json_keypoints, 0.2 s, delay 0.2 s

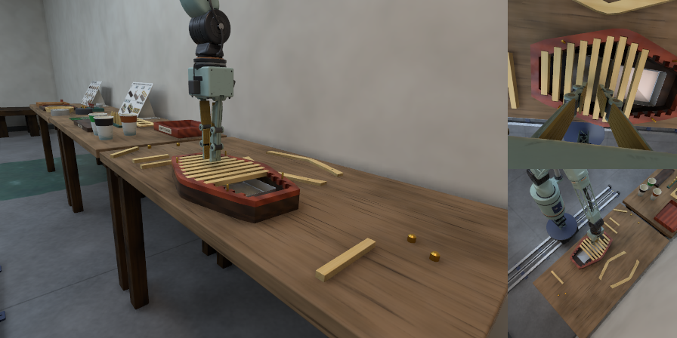R 746 -23 99, 0 -1 -100, -5 -100 1, 28. Camera 273 -741 307, 64 71 -29, 75 -66 4
{"arm": {"points": [745.4, -21.5, 219.3, 746.8, 0.8, 99.0, 744.5, -47.2, 99.7]}}

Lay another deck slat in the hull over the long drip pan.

{"arm": {"points": [737.7, 82.3, 219.8, 738.2, 105.9, 99.7, 736.7, 57.9, 99.9]}}
